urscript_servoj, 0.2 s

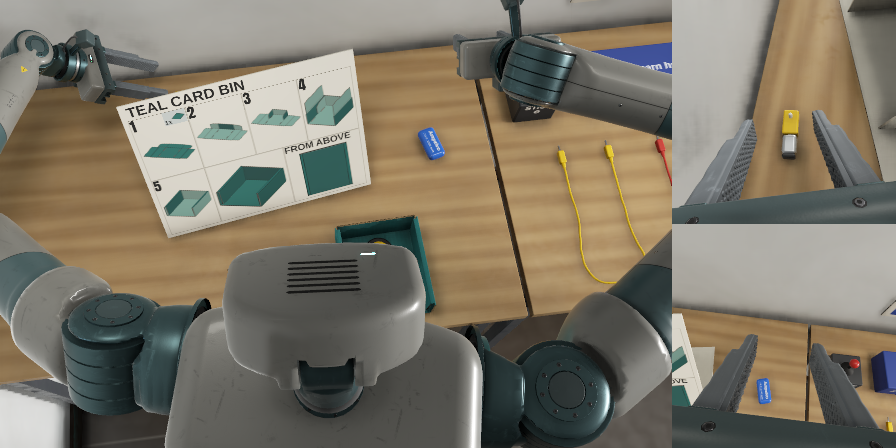R joints 89 48 -76 132 -123 86 71, 621 -171 1200, 67 14 -73, 20 -98 0, 56. L joints 47 56 -56 64 -63 59 -78, 688 426 889, 32 -64 -70, -89 -45 0, 60. Torso joints 812. Base. Camera -34 -15 2096, 35 4 -94, 10 -99 0
servoj([1.5480, 0.8306, -1.3297, 2.3088, -2.1504, 1.5071, 1.2402]) # right
rq_move(143) # right
servoj([0.8125, 0.9766, -0.9762, 1.1233, -1.1047, 1.0341, -1.3595]) # left
rq_move(135) # left
set_torso([0.812])
set_base([0.000, 0.000, 0.0000])

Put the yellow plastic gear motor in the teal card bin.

servoj([1.5476, 0.8307, -1.3298, 2.3071, -2.1502, 1.5062, 1.2391]) # right
servoj([0.8167, 0.9772, -0.9821, 1.1279, -1.1135, 1.0319, -1.3485]) # left
set_base([0.000, 0.000, -0.0004])
